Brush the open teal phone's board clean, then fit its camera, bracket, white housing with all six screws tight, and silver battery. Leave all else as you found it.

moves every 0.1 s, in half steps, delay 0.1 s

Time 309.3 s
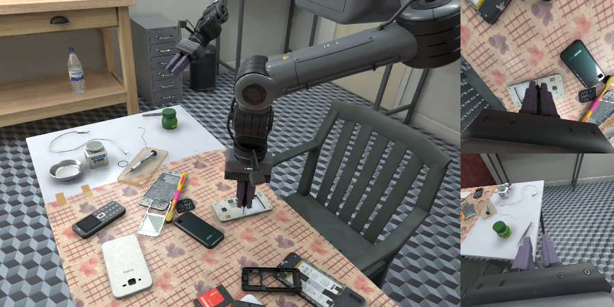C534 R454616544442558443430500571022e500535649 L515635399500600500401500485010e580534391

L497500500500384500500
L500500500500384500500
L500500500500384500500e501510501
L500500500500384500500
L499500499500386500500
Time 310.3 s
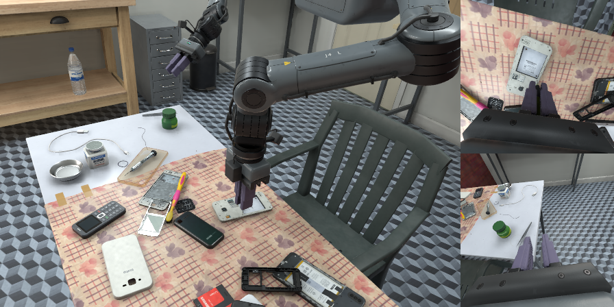C534 R454616544442558443430500571022e500535649 L514634399500600500564500423010e582541392

L501504499500434500500
L500504500500478500500
L499504501
L501506501501508501500
L501506501501550501500e500490497
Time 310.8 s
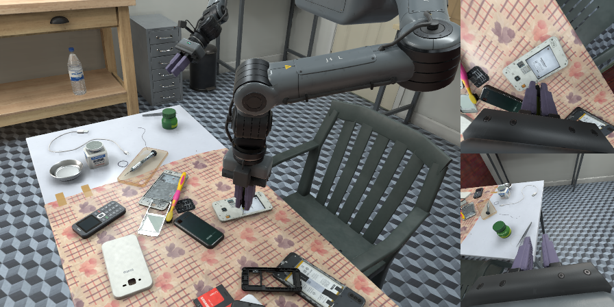C534 R454616544442558443430500571022e500535649 L514635399500600500593500465010e583543393

L503506503500594500500
L501506504500614500500
L501506504500616500500
L503506503500618500500e494484497
L503506503500618500500
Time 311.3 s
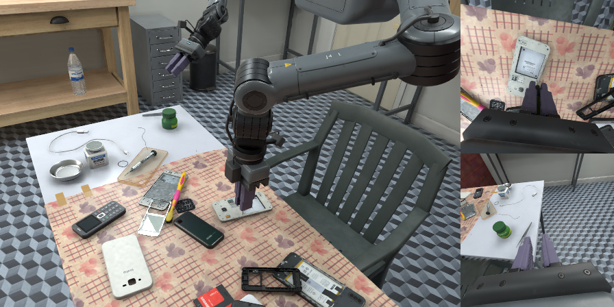C534 R454616543442558443430500571022e500535649 L514635399500600500530500405010e582539392

L503506503499618499500
L503506503499618499500
L504506502501620499500
L504506502501618499500e496484498
L506506503499618499500
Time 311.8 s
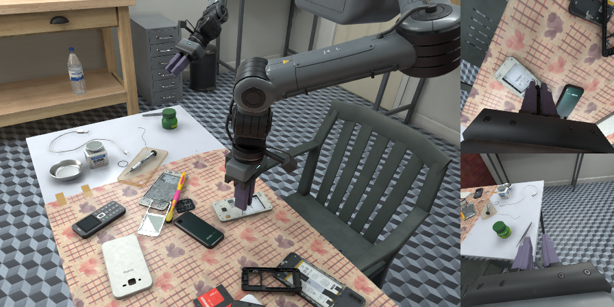C534 R454616544442557443430500571022e500535649 L514635399500600501427500431010e580536391

L504506502499618499500
L506506500500618500500
L506506500500618500500e493482498
L506506500500618500500
L504506499499618499500
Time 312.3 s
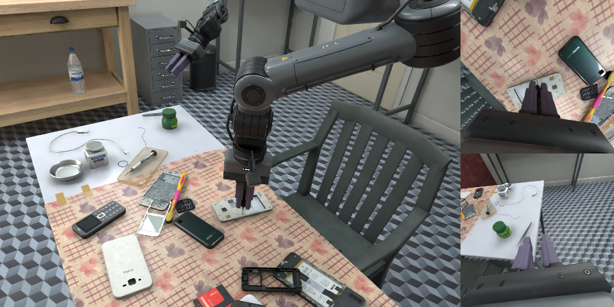C534 R454616544442558443430500571022e500535649 L514635399500600500406500535010e579531391

L504506499499618499500
L504506499500618500500
L504506499500618500500e490480501
L504506499500620500500
L501506499500618500500
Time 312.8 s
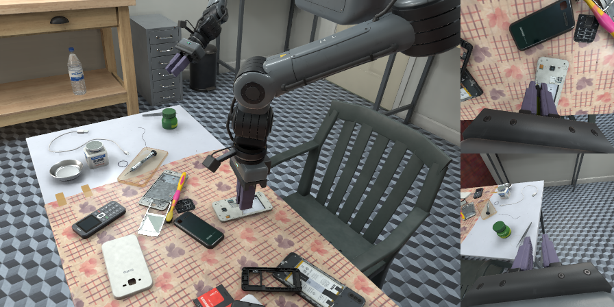C534 R454616544442558443430500571022e500535649 L515635399500600500479500598010e577528391

L501506499500618500500
L501506499499618501500
L500506500499620501500e487476504
L500506500500618500500
L500506500500610500500
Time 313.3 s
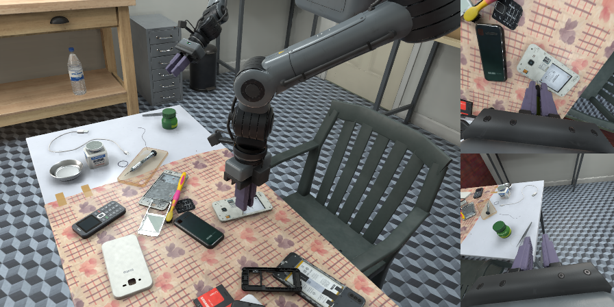C534 R454616544442558443430500571022e500535649 L515635399500600500579500562010e574522392

L501506501500568500500
L501506501500526500500
L501506501500506500500
hold
L501504501
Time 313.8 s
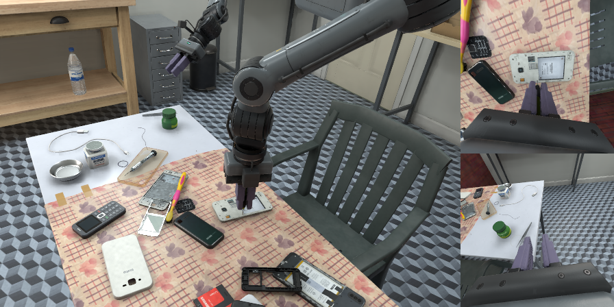C534 R454616544442558443430500571022e500535649 L514635399500600500599500514010e572520392

L501500501
L500496500500492500500
L500496500500452500500
L501498499500408500500
L501500499500388500500
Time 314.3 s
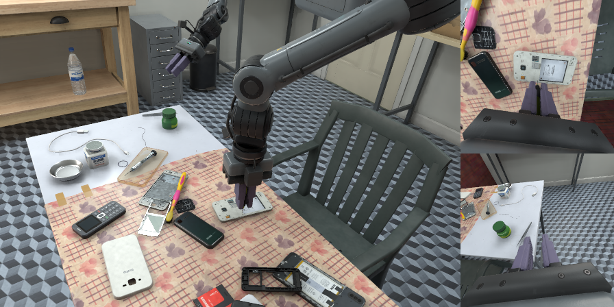C534 R454616544442558443430500571022e500535649 L514635399500600500587500549010e574521392

L500500500500384500500
L500500500500384500500e509516497
L500500500500384500500
L501500501500384500500
L500500500500384500500
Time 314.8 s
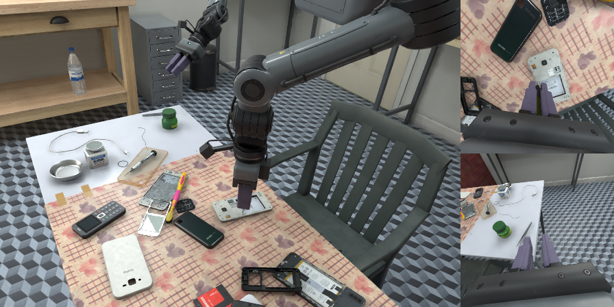C534 R454616544442558443430500571022e500536650 L515635399500600500506500600010e576526391

L500500500500384500500e503512500
L500500500500384500500
L499500501500384500500
L501502501500384500500
L500500500500384500500
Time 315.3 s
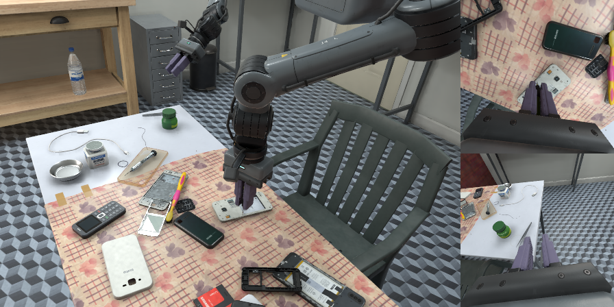C534 R454616544442558443430500571022e500535649 L515635399500600500408500540010e579531391

L499500501500382500500e501512501
L497500500500384500500
L497500500500386500500
L500500500501384499500
L500500500501384499500
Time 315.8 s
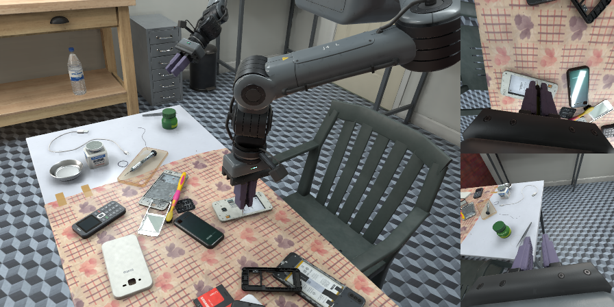C534 R454616544442558443430500571022e500535649 L514635399500600500424500435010e580536391

L500500500500384500500e501512501
L500500500500384500500
L500500500500384500500
L499500499500384500500
L499500499500384500500e501508501
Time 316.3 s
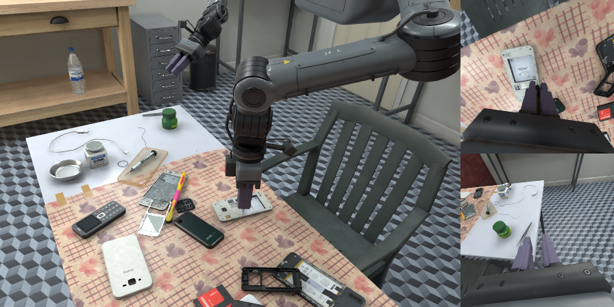C534 R454616544442558443430500571022e500535649 L514634399500600500525500403010e582540392

L501500499500384500500
L501500499500384500500
L501504499500392500500
L500504500500434500500
L500504500500478500500
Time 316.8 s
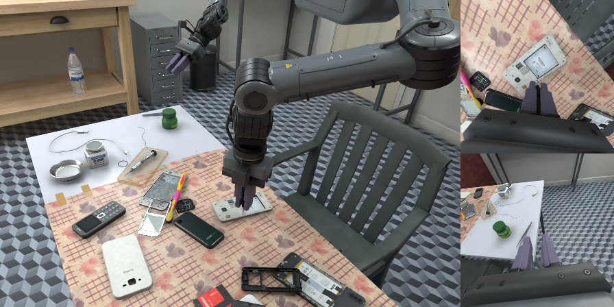C534 R454616544442558443430500571022e500535649 L514635399500600500592500461010e583542392

L500504500
L501504501500508500500
L503506503500550500500
L503508503500594500500e494486497
L503508503500614500500
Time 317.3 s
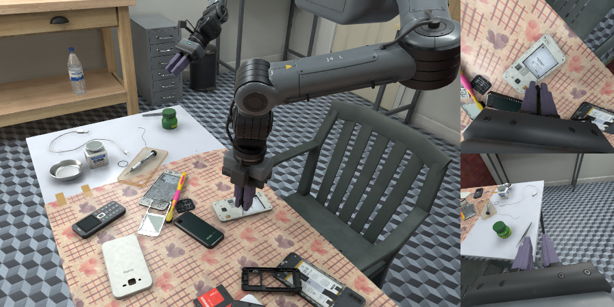C534 R454616543442557443430500571022e500535649 L514635399500600500575500434010e582541392

L504508504500618500500
L504510504499618499500
L504510504499618499500
L505512506501620499500e492488500
L507512504501620499500e493484498
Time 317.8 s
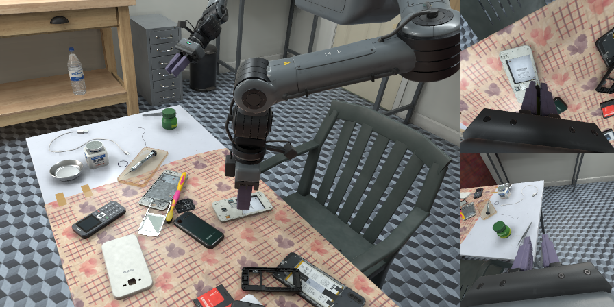C534 R453616543442557443430500571022e500535649 L514635399499600500475500403010e581538392

L507512504499618499500e496486498
L507512504499618499500e492488500
L506512503500618497500
L506512503501618499500
L507512502500618500500
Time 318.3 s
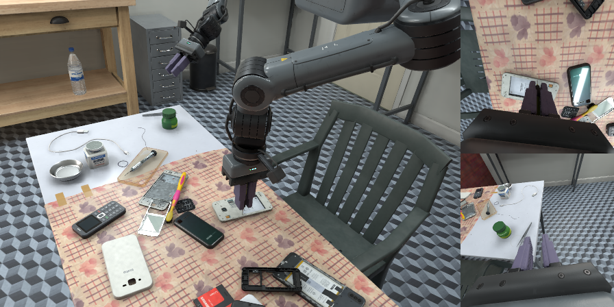C534 R453616543442557443430500571022e500535649 L514635399500600500402500480010e579534391

L507512502500620500500
L507512502499620499500e494484500
L506512503499618499500e487482501
L506512503501618499500e490484501
L507512502501618499500e490486501
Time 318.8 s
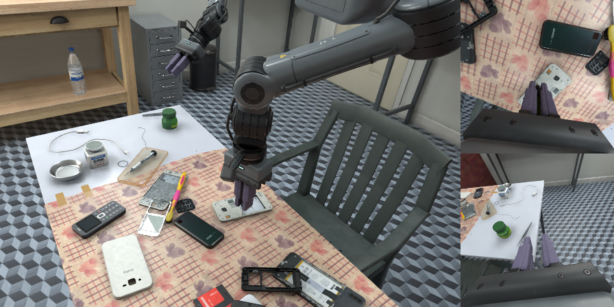C534 R454616543442557443430500571022e500535649 L514635399500600500439500579010e578529391

L507512502500618500500
L506512503500620500500
L506512503499620499500
L506512503499618499500
L506512503501618499500e484484504
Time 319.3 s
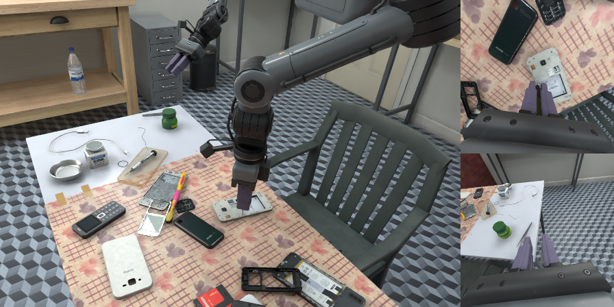C534 R453616543442557443430500571022e500535649 L514635399499600499544501590010e576524391

L506512503501620499500e483478505
L504512502500620500500e490498501
L506512503499610499500
L506512503500568497500
L506512503501524499500
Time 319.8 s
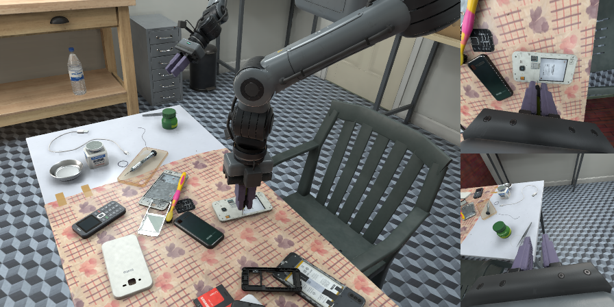C534 R454616543442557443430500571022e500535649 L514635399500600500599500516010e573521392

hold
hold
L506510503
L504508502
L503502503
L501496501
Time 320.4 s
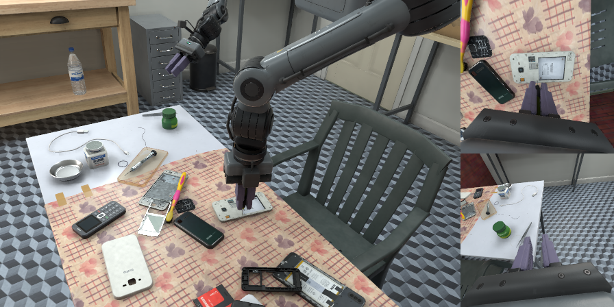C534 R454616544442558443430500571022e500535649 L514635399500600500599500514010e573521392

L499488501500492500500
L493478501500480500500
L491482505500454500500
L488490511500428500500
L485498516500410500500
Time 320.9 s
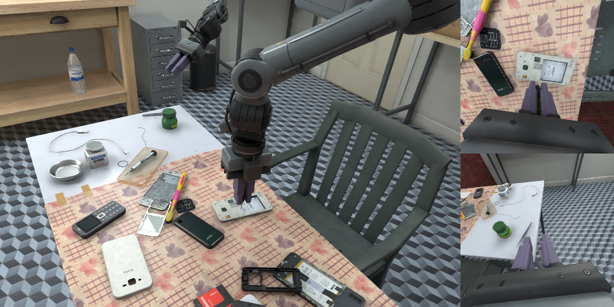C534 R454616544442558443430500571022e500535649 L513631400500600500588500547010e574521392

L484500518500400500500
L484502518500396500500
L484502518500396500500
L484502518500398500500e484514507
L482500516500398500500
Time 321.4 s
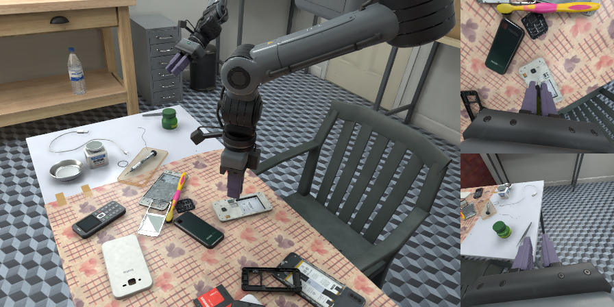C534 R454616544442558443430500571022e500535649 L508632405500600500511500599010e571526393

L481500518500396500500
L484502518500396500500
L484502518500396500500
L481500518500396500500
L481500518500396500500
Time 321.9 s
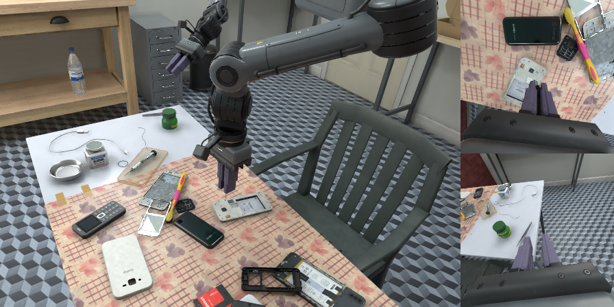C534 R454616544442558443430500571022e500535649 L503632410500600500422500563010e568532395

L482502516500396500500e484514509
L482502516500398500500
L481500518500396500500
L484502518500396500500
L482502516500396500500
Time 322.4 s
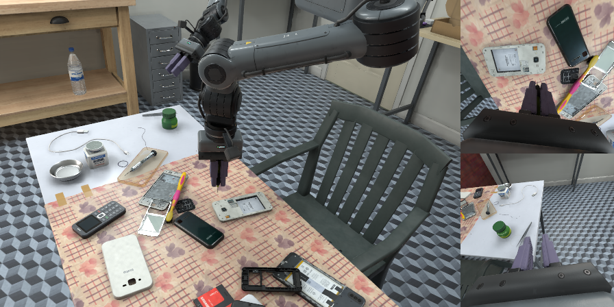C534 R454616544442558443430500571022e500535649 L499632414500600500402500479010e565536397

L482500516500396500500e478502512
L482500516500396500500e480498511
L480500516500398500500e478498512
L484502518501396499500e478500512
L482500516500396500500e481502512
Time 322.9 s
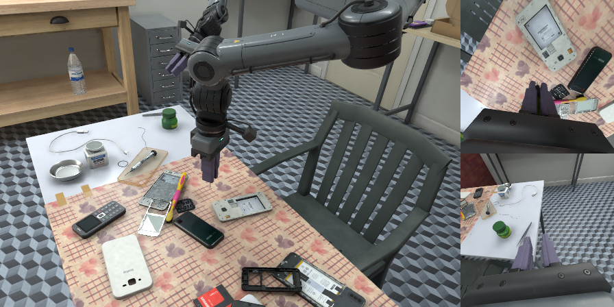C534 R454616544442558443430500571022e500535649 L493632420500600500474500403010e559538401

L484500515500398500500e483500511
L484502515500406500500e485504511
L487506512500420500500e488512511
L491508508500448500500
L496508504500474500500
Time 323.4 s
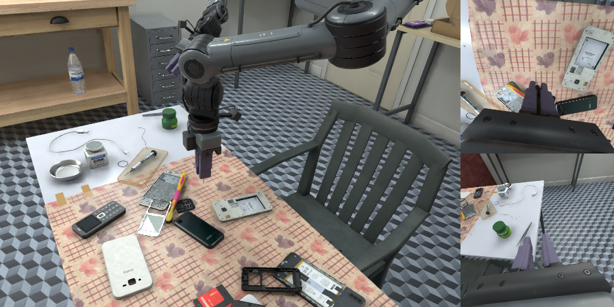C534 R454616544442558443430500571022e500535649 L490633423500600500550500413010e555540404

hold
hold
hold
L500506500
L500512500
L500512500
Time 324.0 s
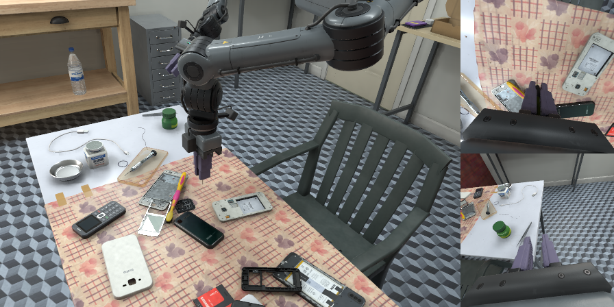C534 R454616544442558443430500571022e500535649 L490635423500600500553500415010e555541405

L500510500
L499506499
hold
L497500497
hold
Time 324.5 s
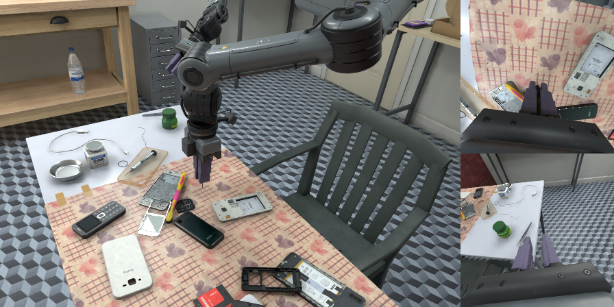C534 R454616544442558443430500571022e500535649 L489637423500600500553500415010e555542405

L499496499
L500492500
L500482500
L502474496500496500500
L506476483500482500500
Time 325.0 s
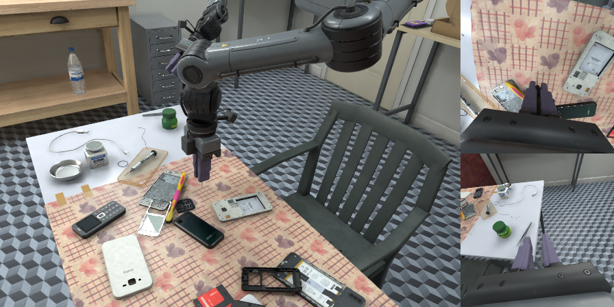C534 R454616544442558443430500571022e500535649 L489634423500600500553500415010e555540404

L514486471500468500500
L524498450500446500500
L528504436500430500500
L525508441500440500500
L518510461500458500500
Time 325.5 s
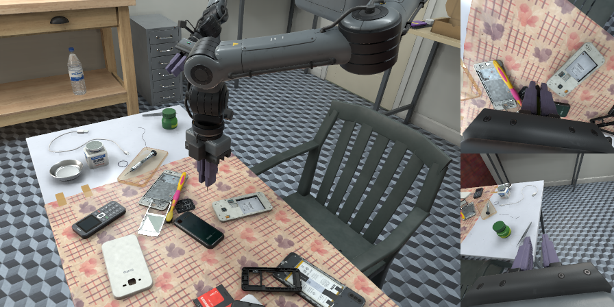C534 R454616544442558443430500571022e500535649 L493632412500600500582500443010e561541401

L508510482499478501500
L502510496
L500506500500500500500
hold
hold
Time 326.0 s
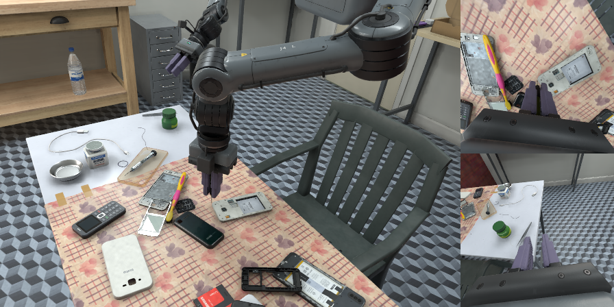C534 R454616544442558443430500571022e500535649 L496634407500600500592500460010e564542399

hold
hold
hold
hold
hold
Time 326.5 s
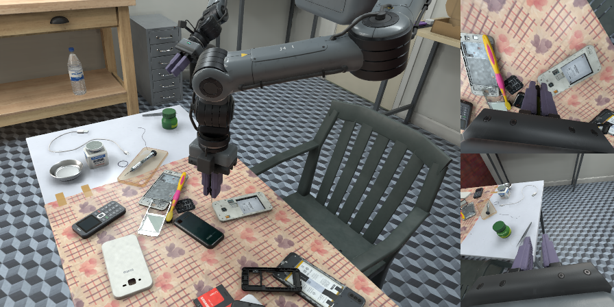C534 R454616544442558443430500571022e500535649 L496634407500600500592500460010e564542399

hold
hold
hold
hold
hold
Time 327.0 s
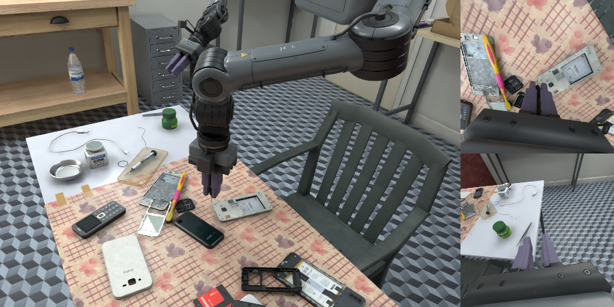C534 R454616544442558443430500571022e500535649 L496634407500600500592500460010e564542399

L500502500
L500504500
L504502499
L508500500
L511500500
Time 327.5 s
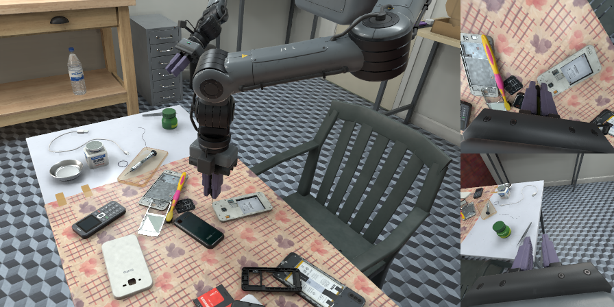C534 R454616544442558443430500571022e500535649 L496635407500600500592500460010e565543399

L511500498e510492493
L509500497
L504500499
L504500502
hold
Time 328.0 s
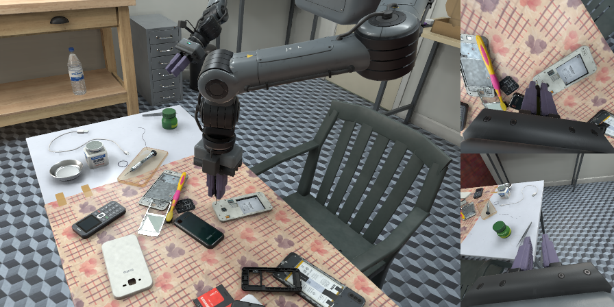C534 R454616544442558443430500571022e500535649 L499635407500600500592500460010e567542398

hold
L499500499
hold
L497500500
hold
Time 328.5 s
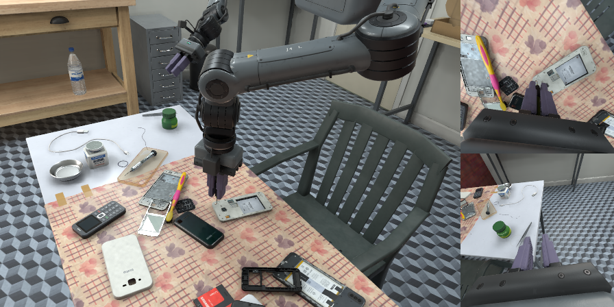C534 R454616544442558443430500571022e500535649 L499635407500600500592500460010e567542398

L497498500
hold
L499500501
L499500501
L497500500
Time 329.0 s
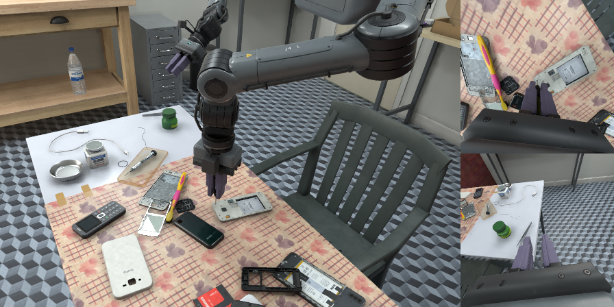C534 R454616544442558443430500571022e500535649 L498635407500600500592500460010e566542398

hold
L500500500
hold
hold
hold
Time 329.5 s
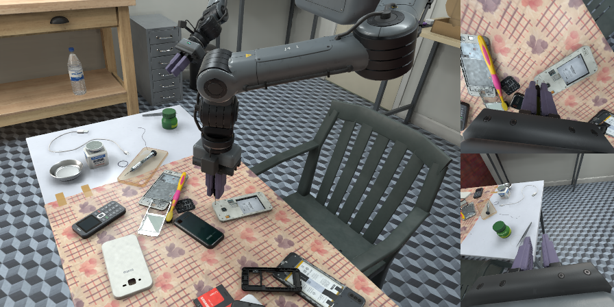C534 R454616544442558443430500571022e500535649 L498635407500600500592500460010e566542398

L500502500
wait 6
L501502501
hold
hold
hold
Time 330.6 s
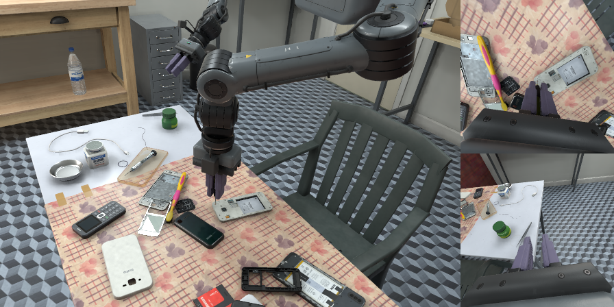C534 R454616544442558443430500571022e500535649 L498635407500600500592500460010e566542398

L501504501500548500500
L501506501500598500500
L501506501500616500500
L501506501500616500500e490478498
L501506501499616499500
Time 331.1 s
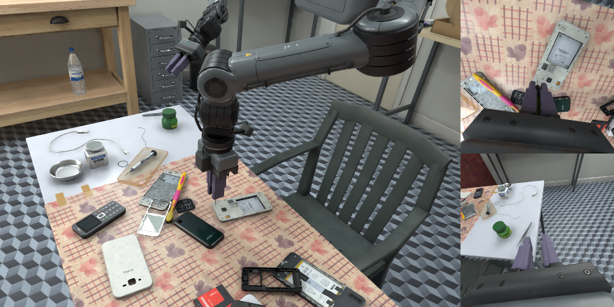C534 R454616544442557443430500571022e500535649 L498635407499600500545500410010e566540398

L501506501499616499500
L503506503500618500500
L503506503500616500500
L503506503500616500500e494478500
L504506502500618500500
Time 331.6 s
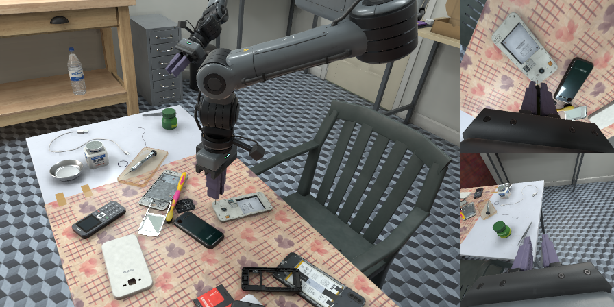C534 R454616544442557443430500571022e500535649 L498635407500600500432500427010e563533398

L504506502500618500500
L504506502499616499500e491478503
L504506502499616499500
L504506502499616499500
L504506502500616500500e487478504
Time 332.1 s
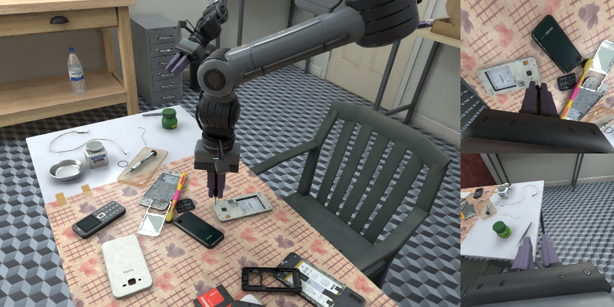C534 R453616544442557443430500571022e500535649 L498635407500600500402500518010e561528398

L504506502501618499500
L503506500499618499500
L503506500499618499500
L503506500500616500500
L503504500500616500500e497496500
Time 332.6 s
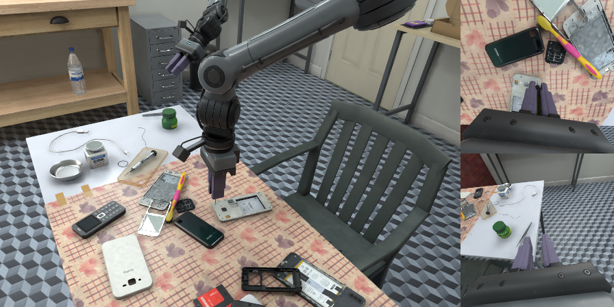C534 R454616544442558443430500571022e500535649 L498635407500600500483500598010e558521400

L503504500500616500500e503508497
L503506500500616500500e499504499
L503506500499616499500e496504501
L503504500499616499500e497506500
L503506500501616499500e497506500
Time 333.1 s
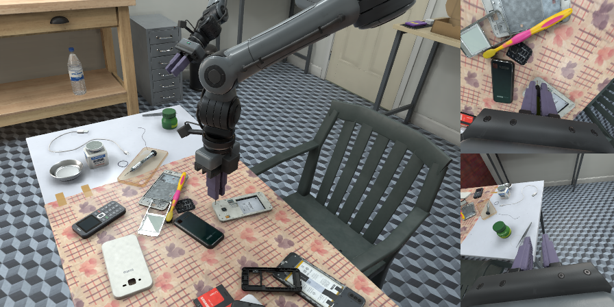C534 R453616544442557443430500571022e500535649 L498635407500600499580501560010e558521399

L503506500501608499500
L503504500500568500500
L501504501499524499500
hold
hold
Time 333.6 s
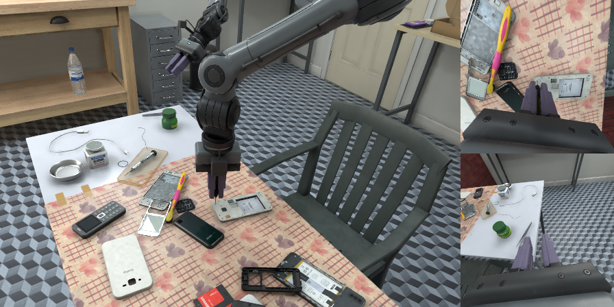C534 R454616544442558443430500571022e500535649 L498635407500600500599500512010e557520400

L503500500
L500496500500492500500
L500496500500452500500
L499498499500408500500
L501500499500388500500
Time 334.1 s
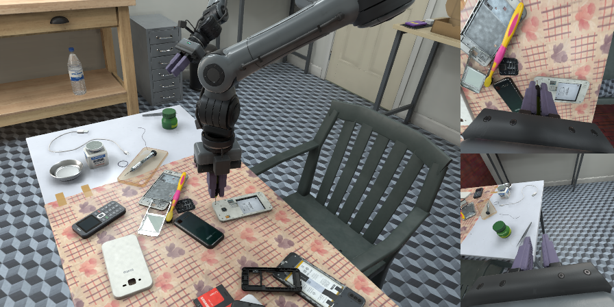C534 R454616544442558443430500571022e500535649 L498634407500600500588500547010e558522399

L501500501500384500500
L501500501500384500500
L500500500500384500500
L500500500500386500500
L500500500499384501500e506516497
